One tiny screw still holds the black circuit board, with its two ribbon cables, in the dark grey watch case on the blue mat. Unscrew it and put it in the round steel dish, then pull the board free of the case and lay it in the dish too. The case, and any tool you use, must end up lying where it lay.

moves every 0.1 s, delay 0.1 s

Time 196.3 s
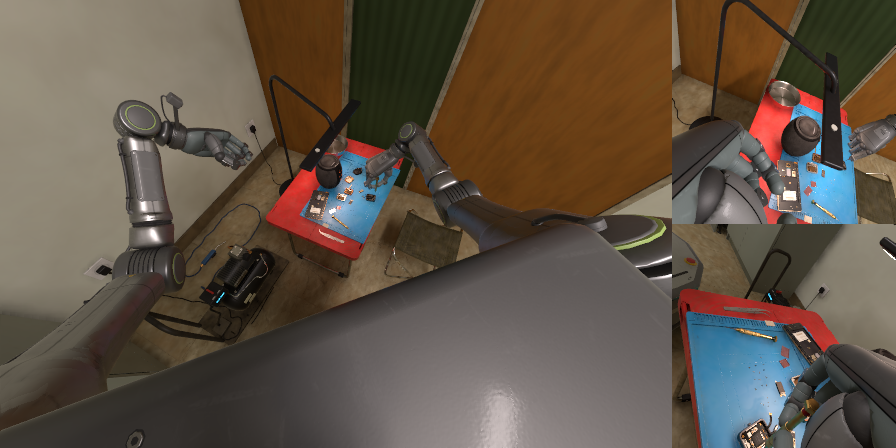C559 R541682405500600500403500475000t521543628i523565630m508554574r488552566l474550560e580620336 L436616370574559469492462408010t521464628i521424630m507448588r488452579l475453571e399618289

R502498499500550500500t501507497i501493496
R502498499500553501500t501508497i501492496
R501498499501553501500t501509496i501491495
R501498499501553501500t502510495i502490494
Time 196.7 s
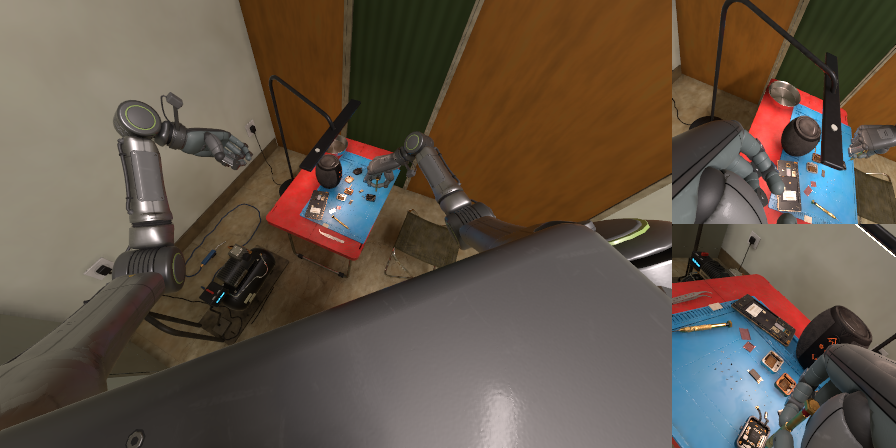C559 R542682405501600499406502533000t521543628i522564630m508554574r488552566l474550560e591630321 L436616370574559469492462408010t521464628i521424630m507448588r488452579l475453571e399618289

R501498499501552501500
R501498500501552500500
R501498500502553500500t501510495
R501498500502553500500
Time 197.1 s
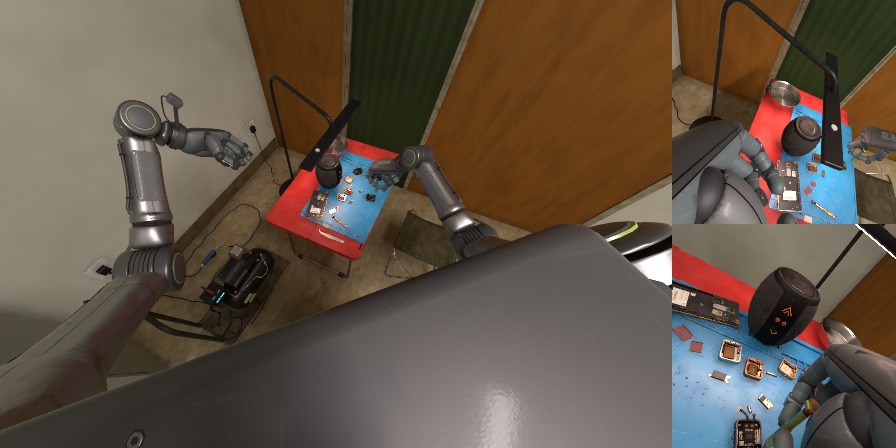C559 R542682405500600498437502578000t521543628i523564630m508554574r488552566l474550560e591637310 L436616371574559469492462408010t521464628i521424630m507448588r488452579l475453571e399618290

R502498500501554499500
R502498500501556499500
R501498500501559499500
R502499500501562499500
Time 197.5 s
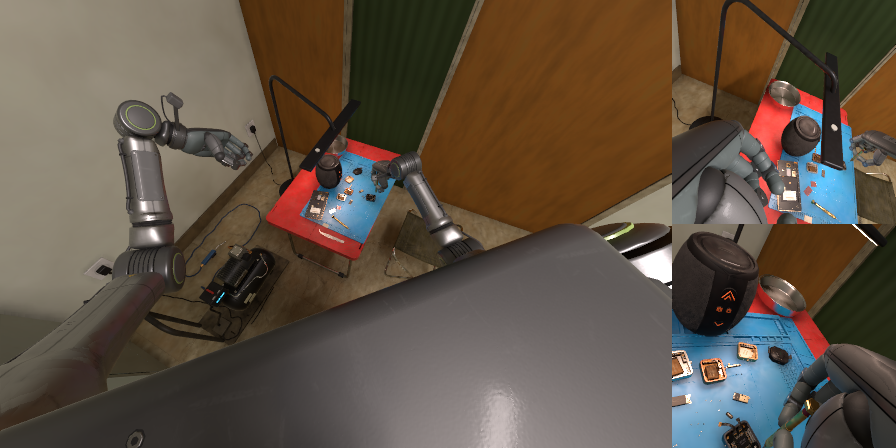C559 R543682406499600498490502600000t521543628i523564630m508554574r488552566l474550560e582643304 L436616371574559469492462408010t521464628i521424630m507448588r488452579l475453571e399618290

R502498500501565498500
R502498500500567498500
R502498500500568498500
R502498500500568498500
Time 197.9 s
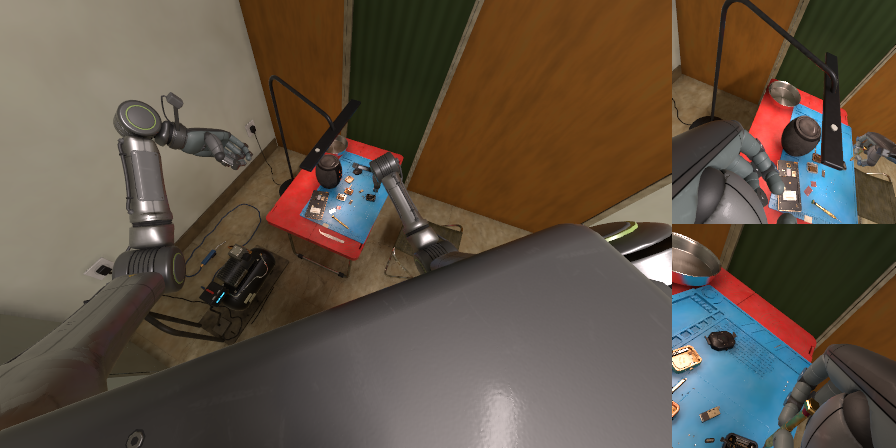C559 R544682406498600499556502583000t521543628i523564630m508554574r488552566l474550560e565645307 L436616371574559469492462408010t521464628i521424630m507448588r488452579l475453571e399618290

R502498500500568497500
R501497499500563497500
R501497499499555497500
R501497499499541498500
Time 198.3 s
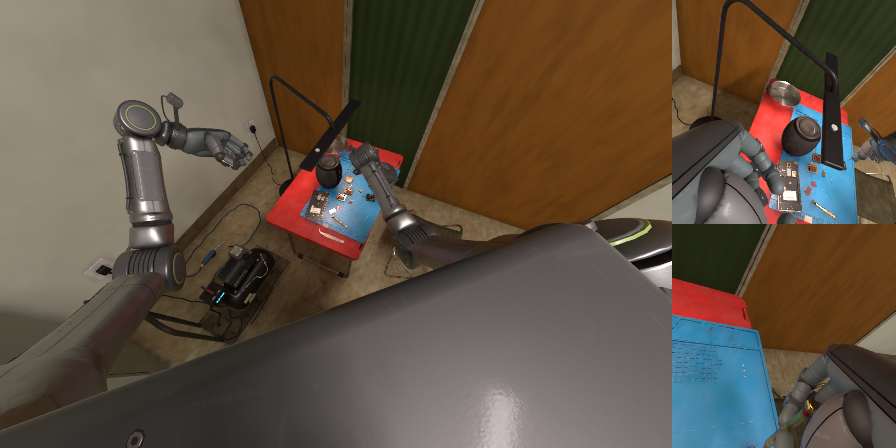C559 R544683406498600500596501529000t521543628i523564630m508554574r488552566l474550560e553638318 L436616371574559469492462408010t521464628i521424630m507448588r488452579l475453571e399618290

R501497499499525498500
hold
hold
Rt501507497i500493496
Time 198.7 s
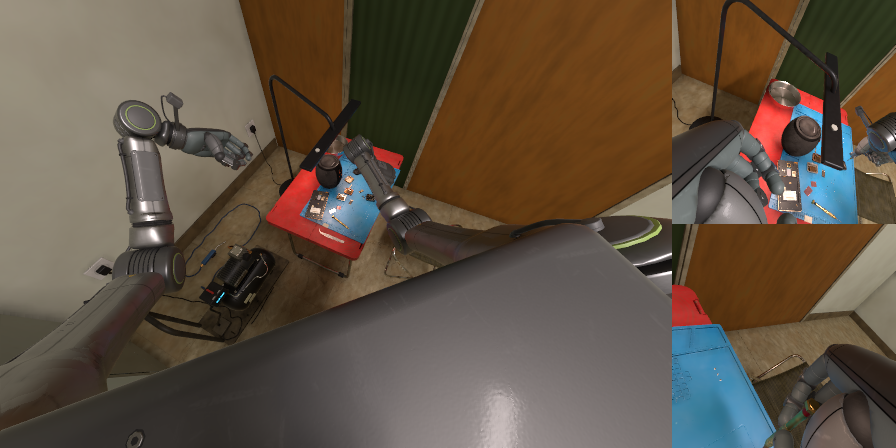C559 R545682406500600500600500508000t521543628i523564630m508554574r487552566l474550560e551634324 L436616370574559469492462408010t521464628i521424630m507448588r488452579l475453571e399618289

Rt501505499i500495498
hold
R500500500t501505498
R499502500i501495497
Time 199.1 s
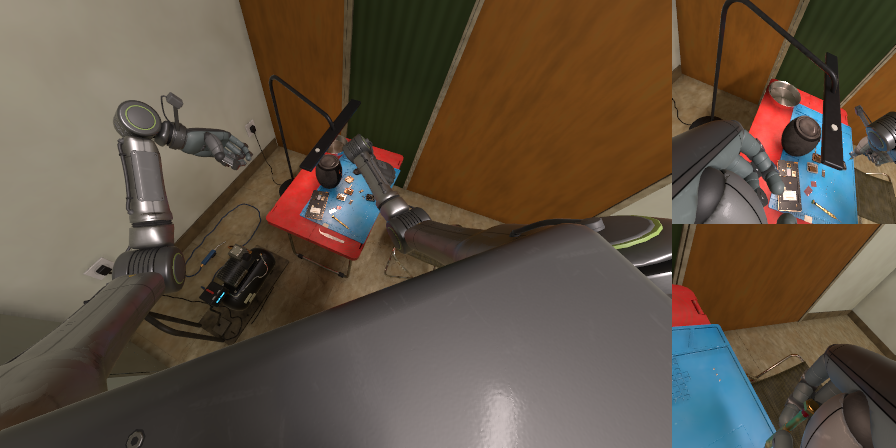C559 R545682406500600499600500508000t521543629i522565630m508554574r487552566l474550560e550633324 L436616370574559469492462408010t521464628i521424630m507448588r488452579l475453571e399618290

R499504501
R499506501
R499505501
R500505500
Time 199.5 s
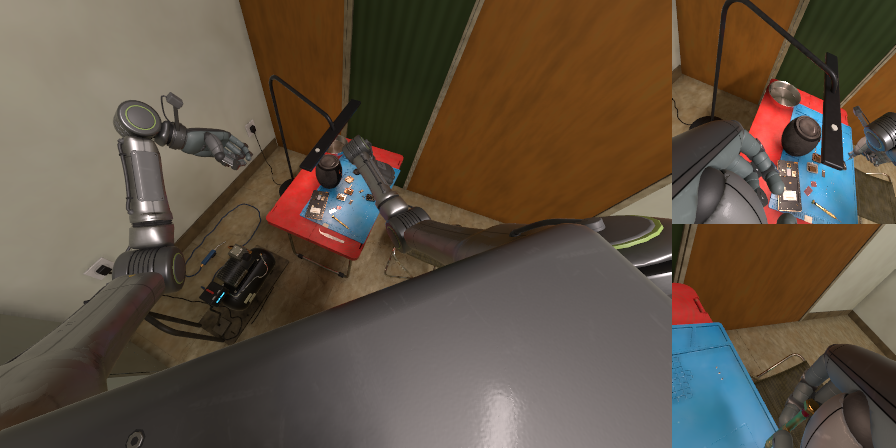C559 R544684406500600499600500508000t521543628i522565630m508554574r487552566l474550560e550633324 L436616370574559469492462408010t521464628i521424630m507448588r488452579l475453571e399618290

hold
R500501499
hold
hold
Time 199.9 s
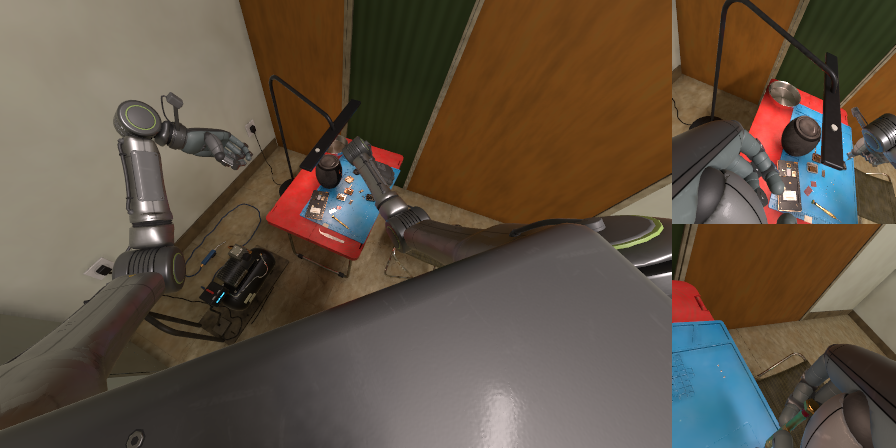C559 R544685406500600499600500508000t521543628i522565630m508554574r487552566l474550560e550633324 L436616370574559469492462408010t521464628i521424630m507448588r488452579l475453571e399618290

hold
R500499499
R500500499
R500501499
R500501499
R500501499
R500501499
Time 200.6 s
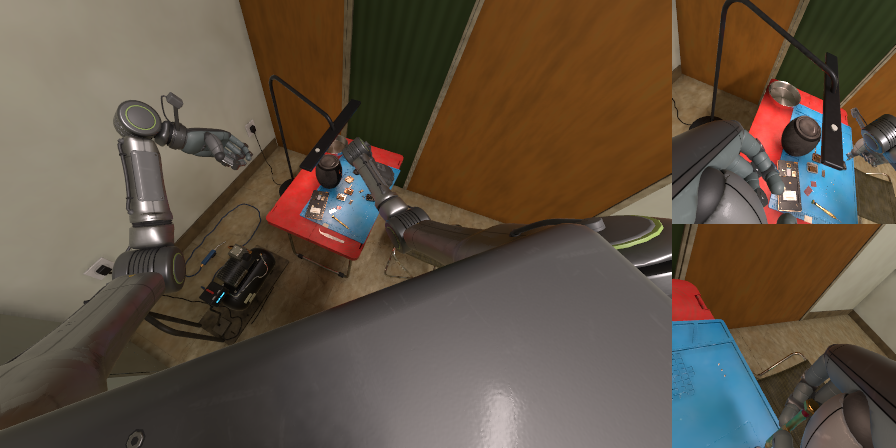C559 R544686406500600499600500508000t521543628i522565630m508554574r487552566l474550560e549633324 L436616370574559469492462408010t521464628i521424630m507448588r488452579l475453571e399618290

R500501499
R500501499
R500502499
hold
R500499499t501506497i501494497
Rt501507497
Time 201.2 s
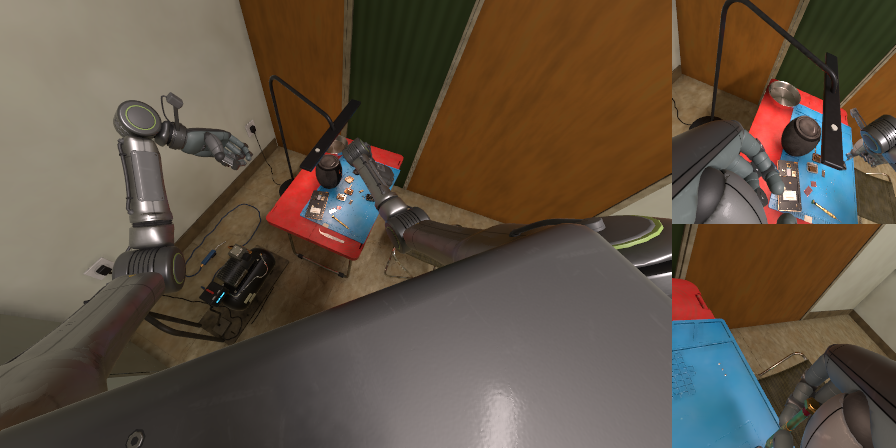C559 R544686407500600500600500508000t521543628i522565630m508554574r487552566l474550560e549633324 L436616371574559469492462408010t521464628i521424630m507448588r488452579l475453571e399618290

hold
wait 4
R500499500500497500500
R500500500500487500500
R499500501500477500500
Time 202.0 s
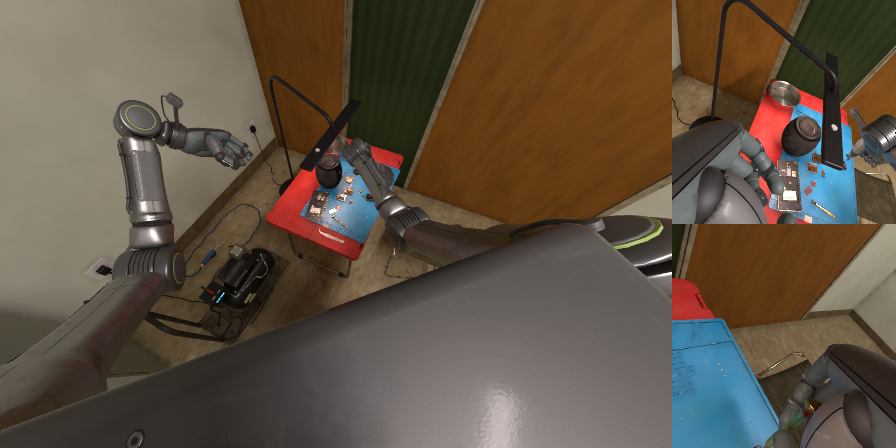C559 R544686407500600499600500509000t521543628i522565630m508554574r488552566l474550560e550634324 L436616370574559469492462408010t521464628i521424630m507448588r488452579l475453571e399618290

R499501501500469500500i501493497
R499501501501465500500t501508497i502492496
R499500501501464500500t501509496i502491495
R499501500501463500500t501510496i502490495
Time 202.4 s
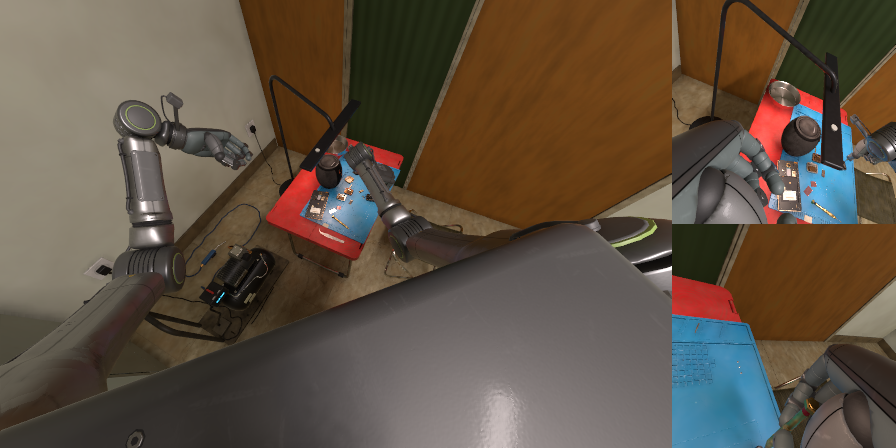C559 R544686407500600499594500535000t521543628i522565630m508554574r488552566l474550560e552638318 L436616370574559469492462408010t521464628i521424630m507448588r488452579l475453571e399618290

R498501500501463500500t501510495
R498501500501463500500
R498501500501463500500
R499501500500463500500
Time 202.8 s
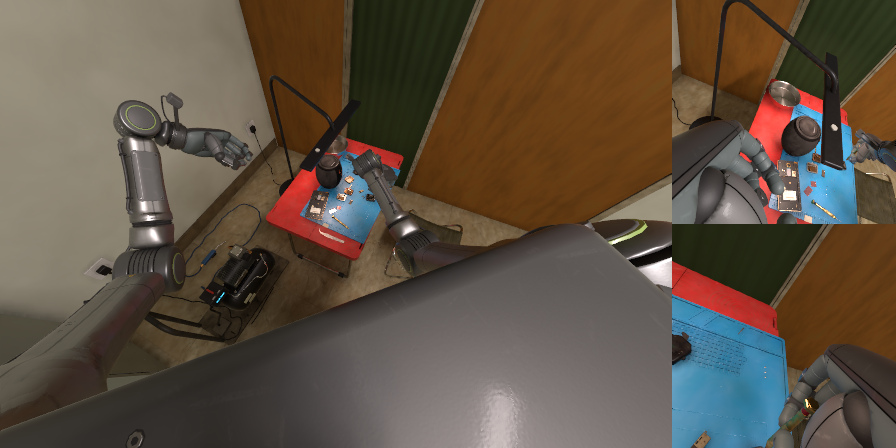C559 R543686408500600500570500571000t521543628i523564630m508554574r487552566l474550560e560644309 L436616371574559469492462408010t521464628i521424630m507448588r488452579l475453571e399618290

R499501499500463500500
R499501499500463500500
R499501499501463500500
R498501499501463501500
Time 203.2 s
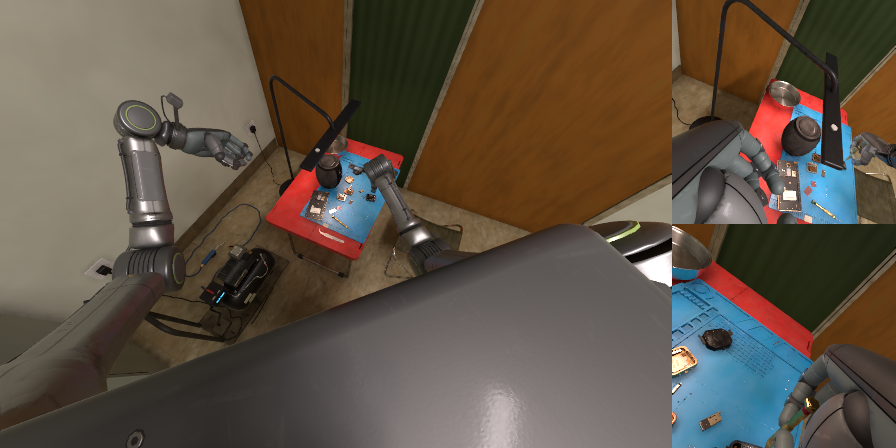C559 R543686408501600499538500592000t521543627i523564630m508554574r487552566l474550560e568645305 L436616371574559469492462408010t521464628i521424630m507448588r488452579l475453571e399618290

R499501499501463501500
R498501499500464501500
R499501499500464500500
R499501498500464500500
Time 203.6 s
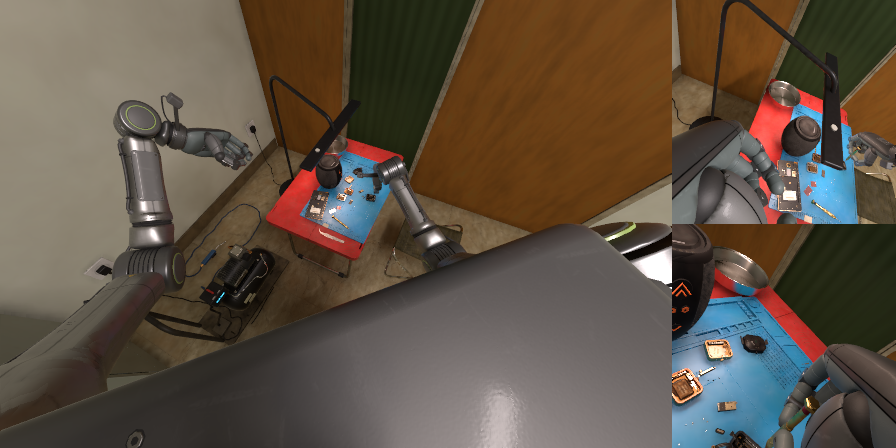C559 R542686408501600500505500600000t521543627i523565630m508554574r487552566l474550560e575645304 L436616371574559469492462408010t521464628i521424630m507448588r488452579l475453571e399618290

R499501498500463501500
R499501498500463501500
R499501498500463501500
R499501498500463501500
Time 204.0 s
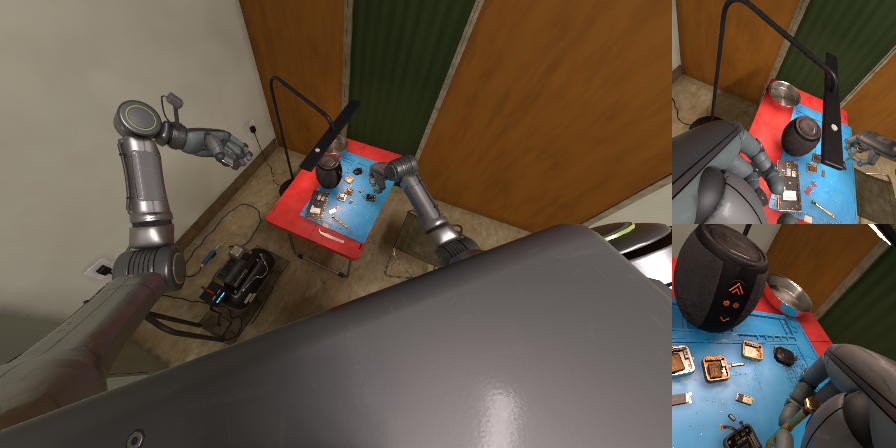C559 R541686408501600500462500593000t521543627i523565630m508554574r487552566l474550560e585641307 L436616371574559469492462408010t521464628i521424630m507448588r488452579l475453571e399618290

R499501498501463501500
R499501498500463501500
R499501498500464501500
R499500498500464501500
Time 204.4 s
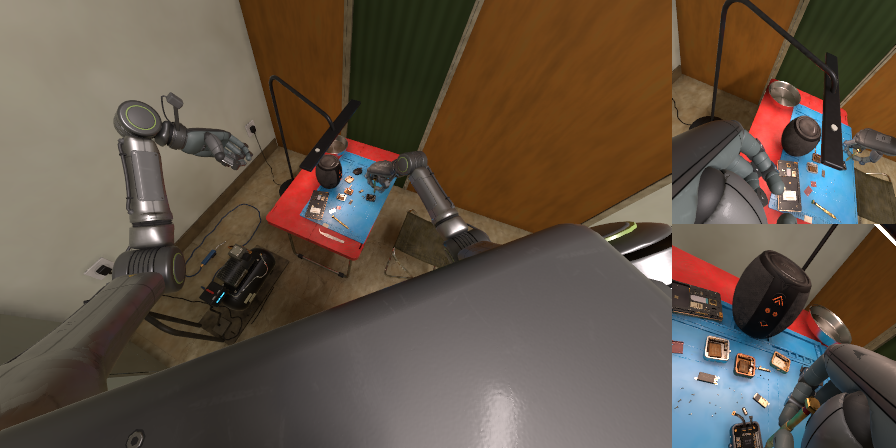C559 R541686407501600501434500575000t521543627i523565630m508554574r487552566l474550560e589638311 L436616371574559469492462408010t521464628i521424630m507448588r488452579l475453571e399618290

R500501498500463501500
R500500498500463501500
R500501498500463500500
R499500497500463500500
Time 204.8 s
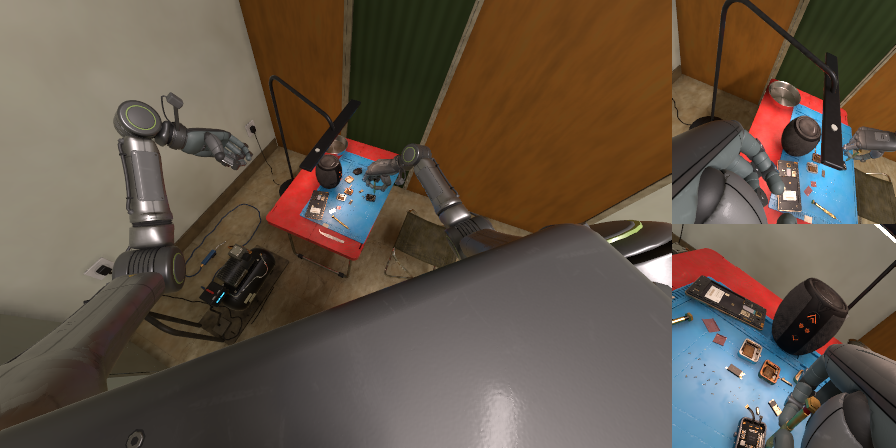C559 R541686407500600501408500540000t521543627i523564630m508554574r487552566l474550560e589631321 L436616371574559469492462408010t521464628i521424630m507448588r488452579l475453571e399618290

R499501497500463500500
R500501497500463501500
R500500497500463501500
R500500497500463500500
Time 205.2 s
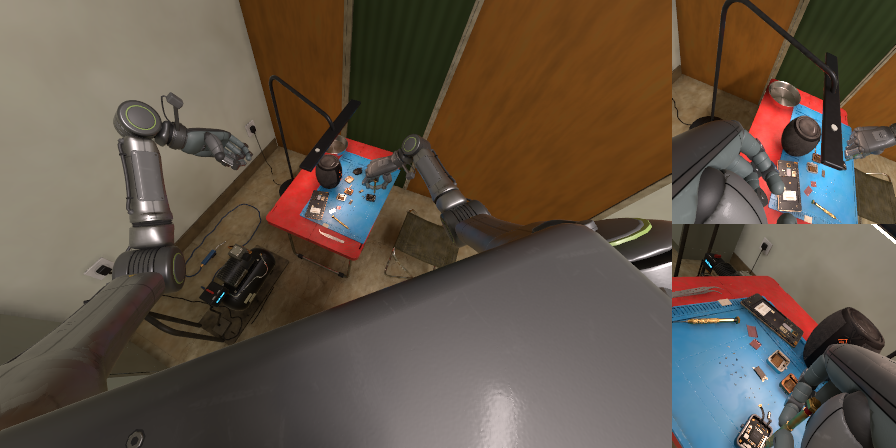C559 R540686407500600501400500507000t521543627i523565630m508554574r487552566l474550560e586627327 L436616371574559469492462408010t521464628i521424630m507448588r488452579l475453571e399618290

R500500497499463500500
R500500497499466500500
R500500497499476500500
hold
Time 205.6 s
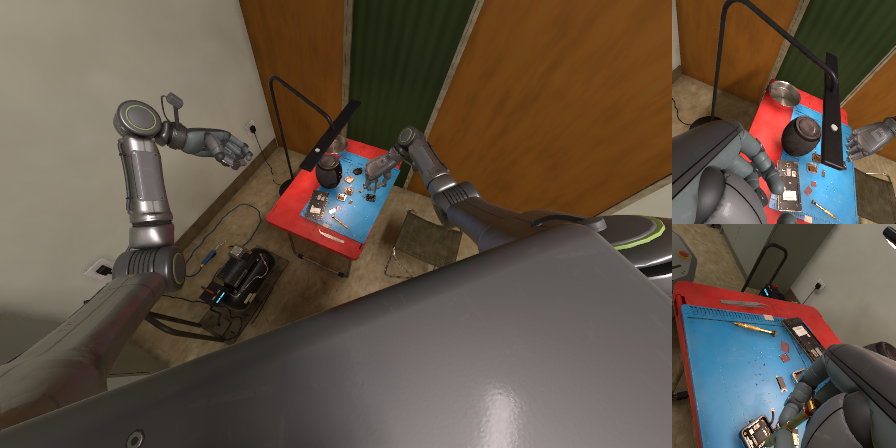C559 R541686406499600501406500466000t521543627i523564630m508554574r487552566l474550560e577618339 L436616371574559469492462408010t521464628i521424630m507448588r488452579l475453571e399618290

hold
hold
hold
hold
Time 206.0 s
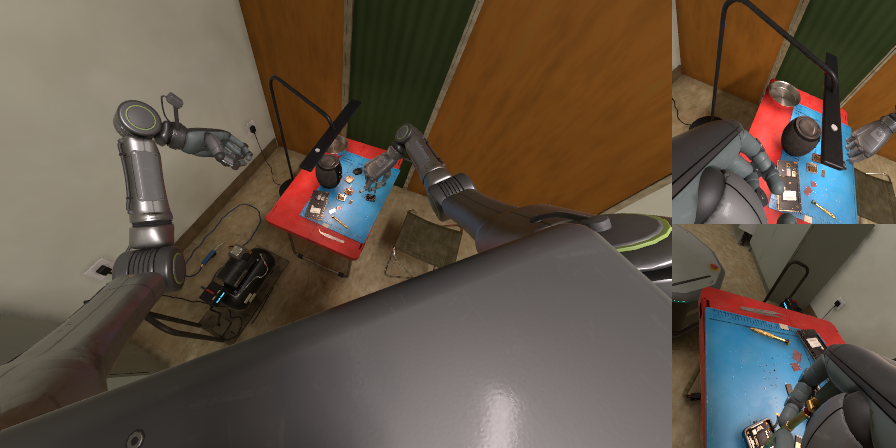C559 R541686406499600501409500459000t521543627i523564630m508554574r487552566l474550560e576617340 L436616370574559469492462408010t521464628i521424630m507448588r488452579l475453571e399618290

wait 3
R499499499
hold
R499497499
R500495499
R500493499500501500500
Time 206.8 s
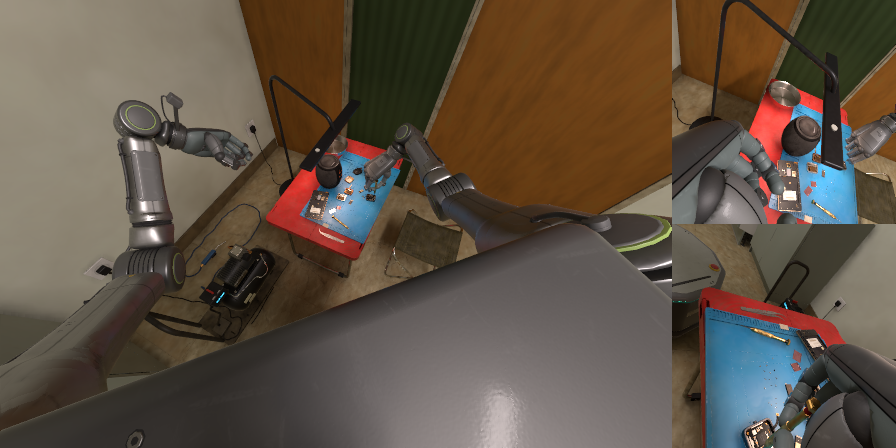C559 R541686405499600501409500459000t521543628i523564630m508554574r487552566l474550560e576618340 L436616371574559469492462408010t521464628i521424630m507448588r488452579l475453571e399618290

R500489499500508500500t502507498i501493496
R500486499500516500500t502504499i501495497
R501488499500528500500
R501492499500537500500t501505498
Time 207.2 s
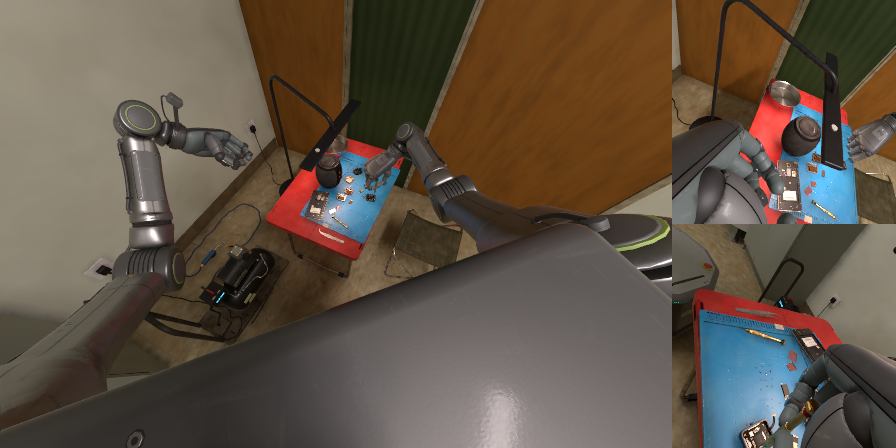C559 R541683405500600500406500467000t522543628i523564630m508554574r487552566l474550560e580620336 L436616370574559469492462408010t521464628i521424630m507448588r488452579l475453571e399618289

R502496498500545500500t501507497i501494496
R502498498501550500500t501508497i501493496
R502498499501552501500t501509496i501492495
R501498499501553501500t501510496i501491495
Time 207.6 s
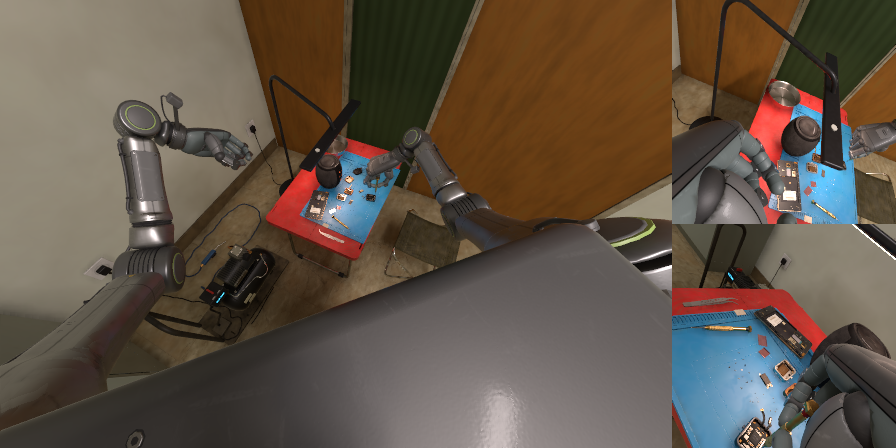C559 R541682405501600500401501513000t522543628i523564630m508554574r487552566l474550560e589629324 L436616370574559469492462408010t521464628i521424630m507448588r488452579l475453571e399618289

R501498499501553501500t501510495i501490494
R500498499501553501500
R501498500502552500500
R501498500502552500500
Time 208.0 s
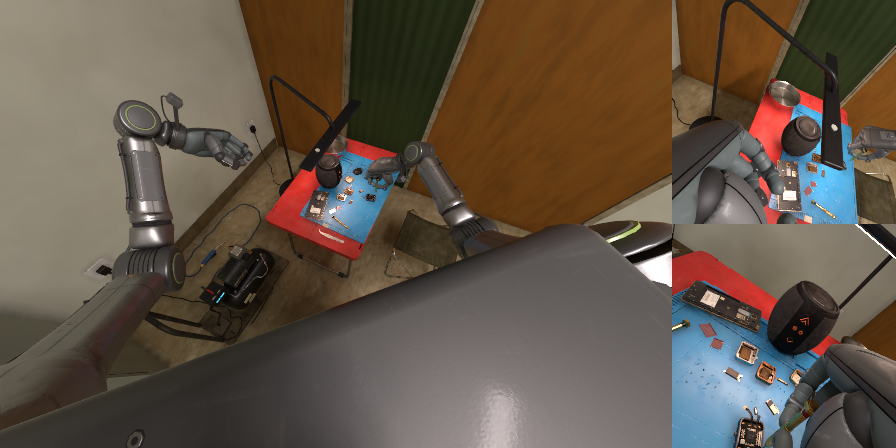C559 R542682405501600499423501564000t521543628i522564630m508554574r487552566l474550560e592636312 L436616370574559469492462408010t521464628i521424630m507448588r488452579l475453571e399618290

R501498500502553500500
R501498500501554500500
R502498500501556500500
R502498500501558499500
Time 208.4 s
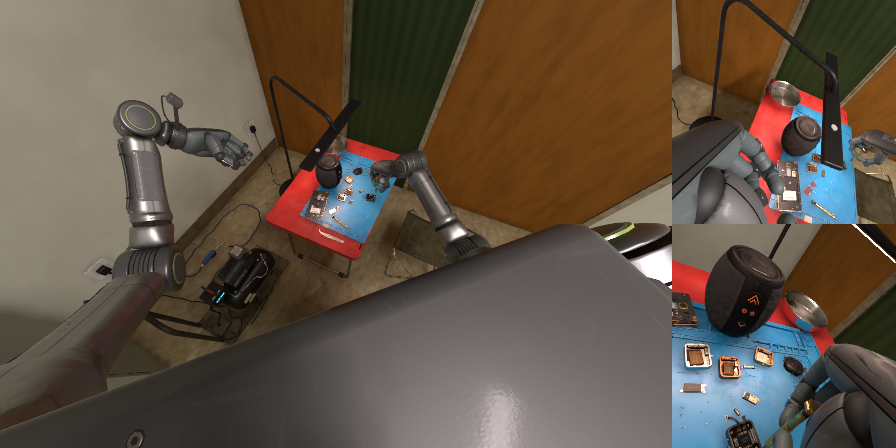C559 R542682406500600499468500595000t521543628i522564630m508554574r487552566l474550560e585642304 L436616371574559469492462408010t521464628i521424630m507448588r488452579l475453571e399618290

R502499500501562499500
R502498500501565499500
R502498500500567498500
R502498500500568498500
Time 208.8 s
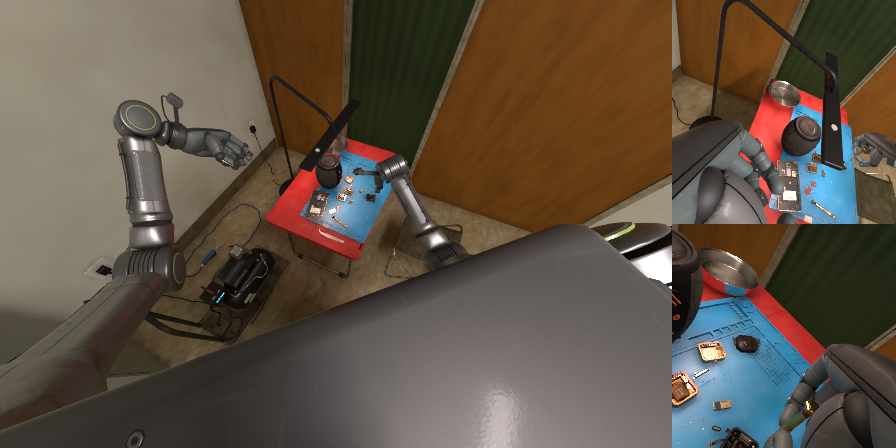C559 R543682406499600500532501595000t521543628i522564630m508554574r487552566l474550560e569645304 L436616371574559469492462408010t521464628i521424630m507448588r488452579l475453571e399618290

R502498499500568498500
R502498499500568498500
R502497499500563498500
R501497499500555498500
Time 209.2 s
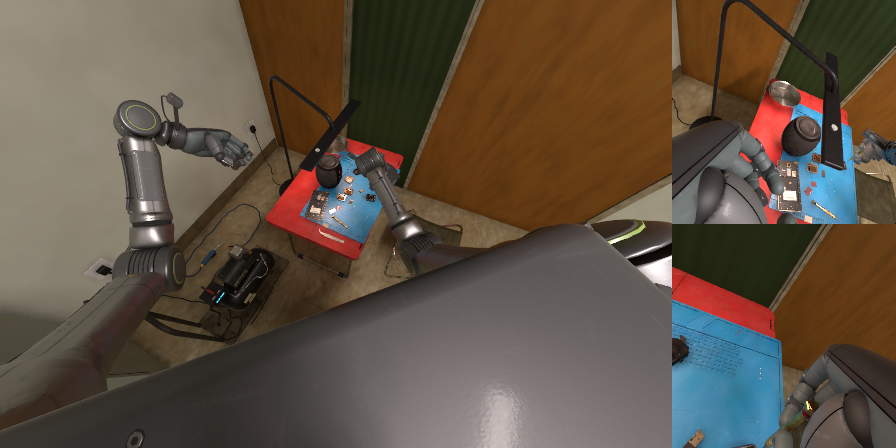C559 R544683406498600500586501550000t521543628i522564630m508554574r487552566l474550560e555640315 L436616371574559469492462408010t521464628i521424630m507448588r488452579l475453571e399618290

R501497499499541498500
R501497499499525498500
hold
hold
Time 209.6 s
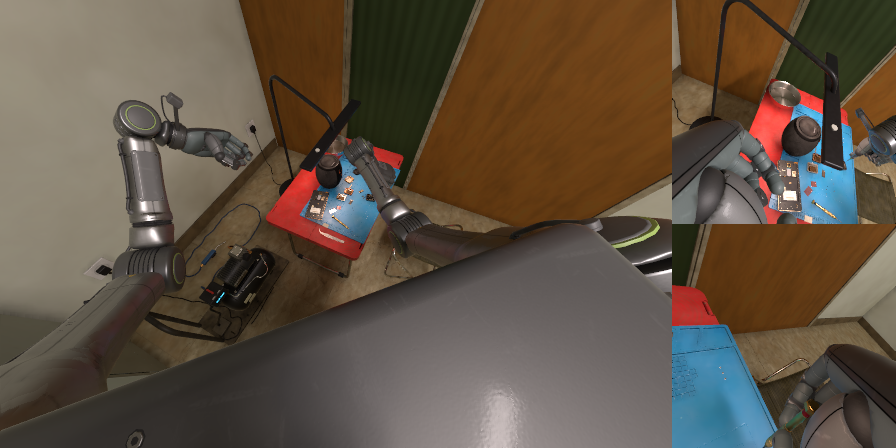C559 R545682406500600501600500510000t521543628i522564630m508554574r487552566l474550560e550634323 L436616370574559469492462408010t521464628i521424630m507448588r488452579l475453571e399618289

Rt501509496i502492496
Rt500506497i501495497
Rt500505498i501496498
R500500500
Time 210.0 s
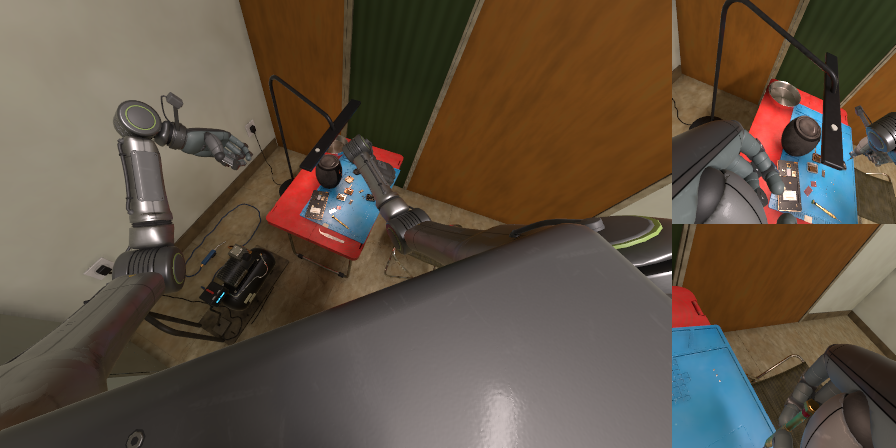C559 R545682406500600500600500508000t521543628i523564630m508554574r487552566l474550560e550634324 L436616370574559469492462408010t521464628i521424630m507448588r488452579l475453571e399618290

R499502500i501495497
R498505501
R498506501
R498506501
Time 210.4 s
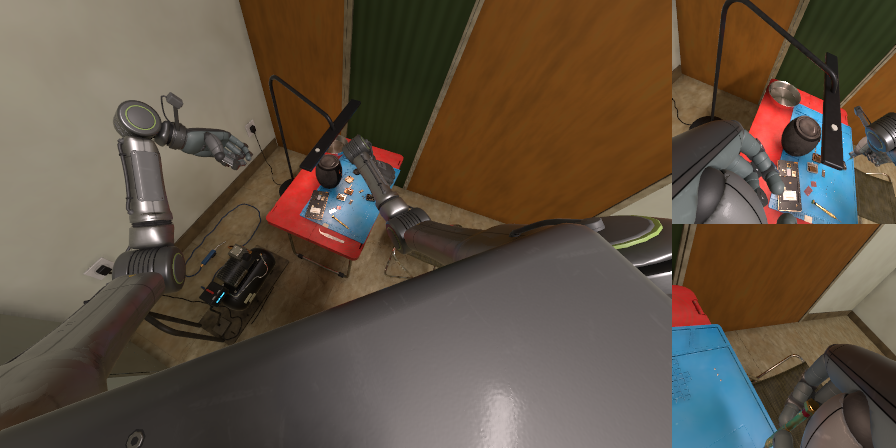C559 R544683406501600500600499508000t521543628i522565630m508554574r487552566l474550560e550633324 L436616370574559469492462408010t521464628i521424630m507448588r488452579l475453571e399618290

R499504500
R500503499
hold
hold
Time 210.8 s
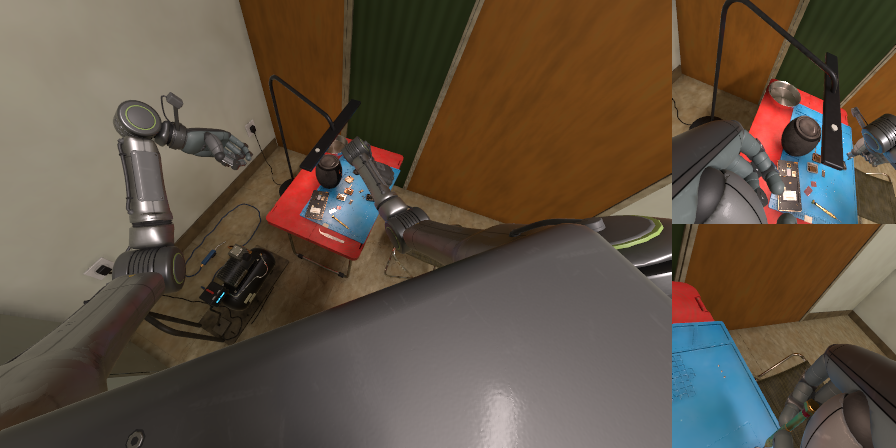C559 R544685407501600500600499508000t521543628i522565630m508554574r487552566l474550560e549633324 L436616370574559469492462408010t521464628i521424630m507448588r488452579l475453571e399618290

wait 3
R499499500
R499500499
hold
R500501499
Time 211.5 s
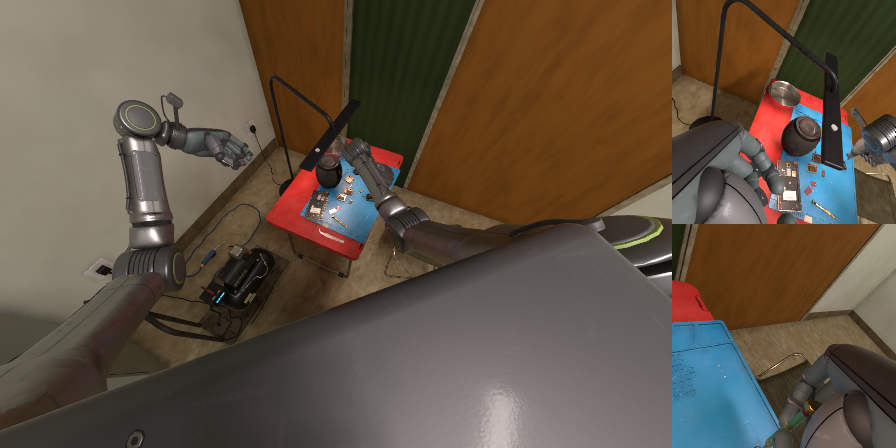C559 R544685407500600500600500508000t521543628i522565630m508554574r487552566l474550560e549633324 L436616370574559469492462408010t521464628i521424630m507448588r488452579l475453571e399618290

R500501499
R500501499
R500501499
R500501499
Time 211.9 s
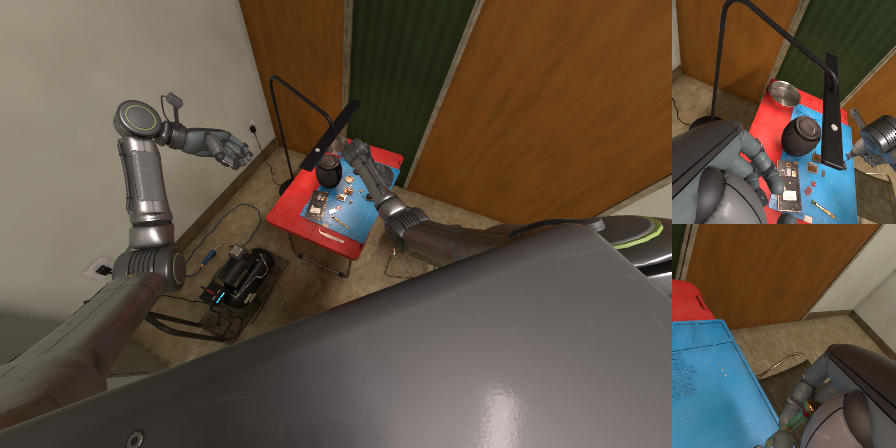C559 R544686406500600500600499508000t521543628i522565630m508554574r487552566l474550560e549633324 L436616370574559469492462408010t521464628i521424630m507448588r488452579l475453571e399618290

R500502499
R500499499
Rt501506497i501494497
hold
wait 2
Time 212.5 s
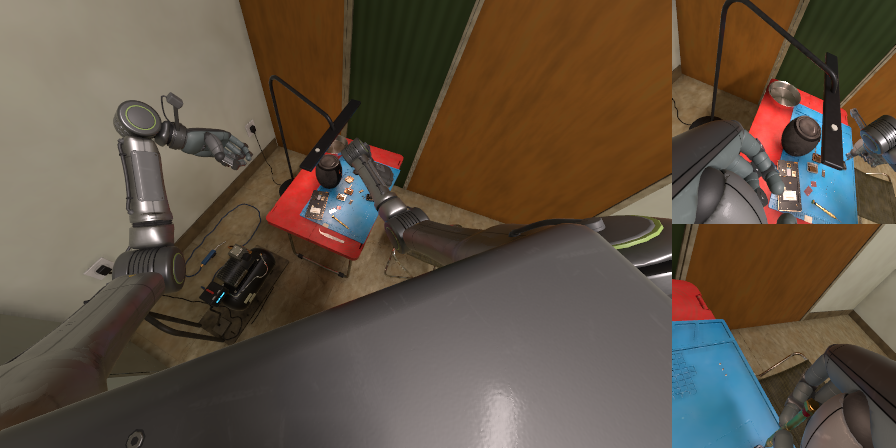C559 R544686407500600500600500508000t521543628i522565630m508554574r487552566l474550560e549633324 L436616371574559469492462408010t521464628i521424630m507448588r488452579l475453571e399618290

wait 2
R500499500500492500500
R500500501500480500500
R499501501500469500500
R499501501500462500500t501507497i501493497
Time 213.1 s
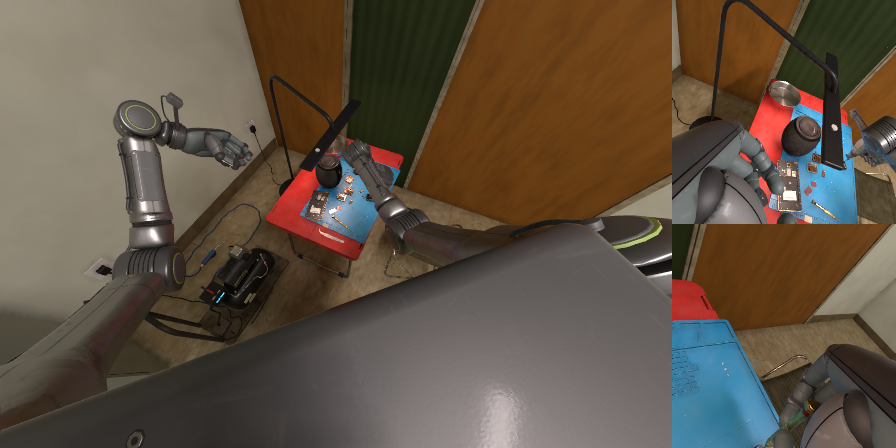C559 R544686407500600500599500514000t521543628i522565630m508554574r487552566l474550560e550635323 L436616370574559469492462408010t521464628i521424630m507448588r488452579l475453571e399618290

R499500500500459500500t501508496i501492496
R499500500501458500500t501510496i502491495
R499501500501457500500i502490495
R499501500501457500500
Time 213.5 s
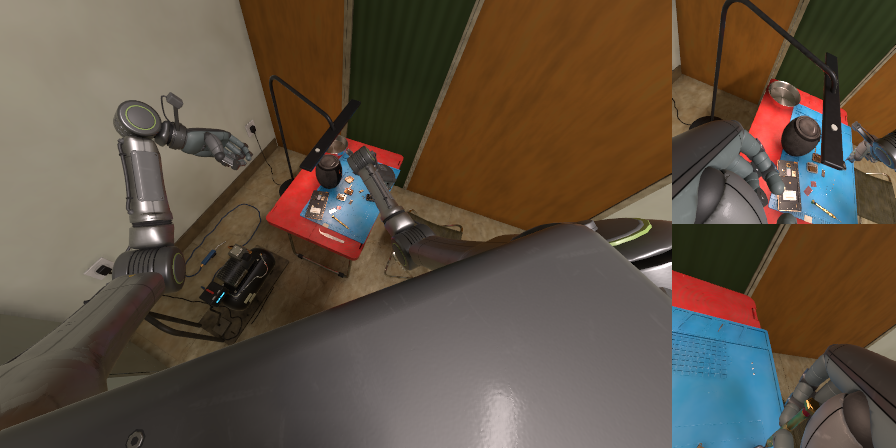C559 R543686407500600500582500557000t521543628i522565630m508554574r487552566l474550560e557642312 L436616371574559469492462408010t521464628i521424630m507448588r488452579l475453571e399618290

R499501500501457500500
R499501500501458501500
R498502500501458501500
R499501499500458501500
